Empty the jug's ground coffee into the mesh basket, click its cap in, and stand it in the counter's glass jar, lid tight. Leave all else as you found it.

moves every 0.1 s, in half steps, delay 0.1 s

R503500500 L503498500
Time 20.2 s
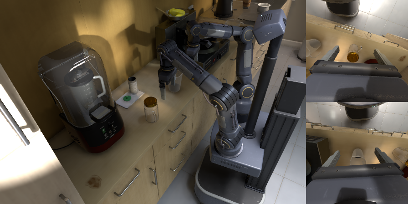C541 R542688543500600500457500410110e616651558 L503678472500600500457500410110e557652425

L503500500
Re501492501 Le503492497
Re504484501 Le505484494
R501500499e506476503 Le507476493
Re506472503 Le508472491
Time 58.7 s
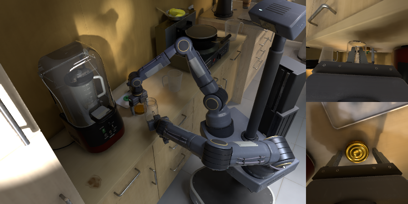C541 R458739508500600501573500568096e527647527 L481732476476558578404500470012e541672372

R496444507500518500460
R484450523500528500460
R470462538500534500460
R462474547500534500472
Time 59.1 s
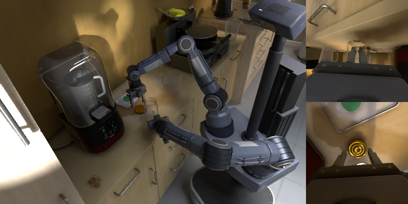C541 R456729510499600501582500557060e529644526 L481732476476558578405500470012e541672372

R460478550500534500500e474526514
R460482553500534500500
R458484554500534500500
R460488550500534500500
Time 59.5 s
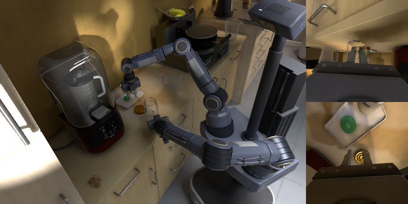C541 R447724522500600500594500534032e524649528 L481732476476558578404500470012e541672372

R462492550501536501500
R468500544501536501500
R473508535500532500500
R483514522500526500500
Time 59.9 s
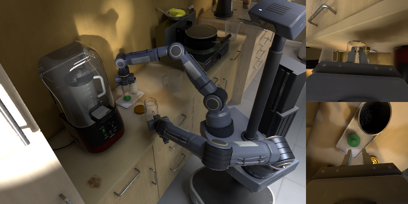C541 R439723532500600500600500508032e517655528 L481732476476558578404500470012e541672372

R493516510501518501500
R500508503
R501502501
hold
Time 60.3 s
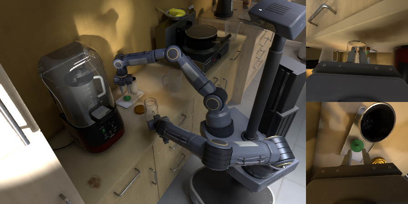C541 R436726535500600500600500494032e514658529 L481732476476558578404500470012e541672372

hold
R504508498499500501500
R504520498
R504530498
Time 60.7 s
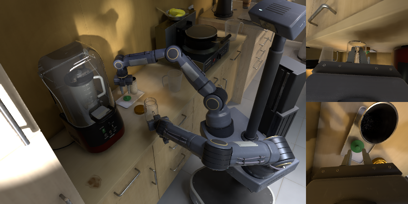C541 R436728536500600500600500494032e514659529 L481732476476558578404500470012e541672372

R504536498
R503534500
R503526500
R503512500
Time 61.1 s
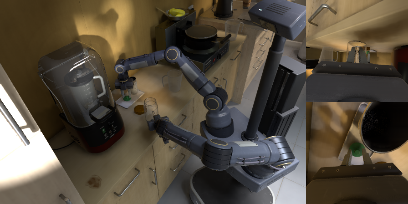C541 R436736535500600500600500494032e513660530 L481732476476558578404500470012e541672372

hold
hold
R504498498500500500468
hold
R501498499
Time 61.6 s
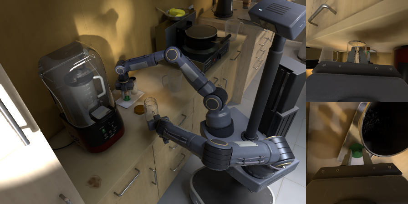C541 R436737535500600500600500494032e513661530 L481732476476558578404500470012e541672372

hold
hold
hold
R503490500
R503478500
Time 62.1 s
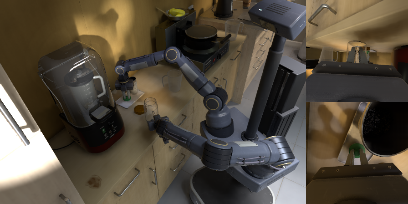C541 R436737535500600500600500494016e513661530 L481732476476558578404500470012e541672372

R503458500
R501438499
R503436497
R501450499
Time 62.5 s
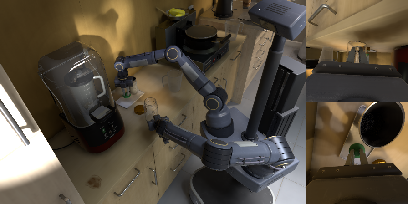C541 R436729536500600500600500494016e514658529 L481732476476558578404500470012e541672372

R503470500
hold
hold
hold
